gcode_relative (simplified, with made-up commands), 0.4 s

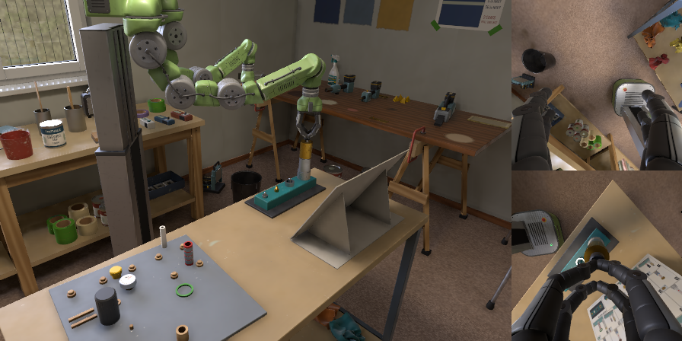R 632 -103 254, 2 1 -100, 99 -11 2, 0, tips 18 -4 145, 18 6 146, -18 5 146, -18 -5 146. L 413 458 233, 0 0 -100, 0 -100 0, 126, tips 18 74 147, 18 -74 147, -18 -74 147, -18 74 147. Base. Camera 360 -1446 751, 5 90 -44, 100 -4 2

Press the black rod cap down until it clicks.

T1 G91 G1 X-1.0 Y-28.1 Z25.2 A0.1 B0.2 C0.0 S28.1
T1 M100 (thumb) -0.4 -38.1 13.3
T1 M100 (index) 0.0 47.6 20.3
T1 M100 (middle) 0.0 45.8 20.0
T1 M100 (ring) 0.0 -44.4 19.7
T2 G91 G1 X2.1 Y0.0 Z-0.9
M100 (base) 0.3 0.2 0.0
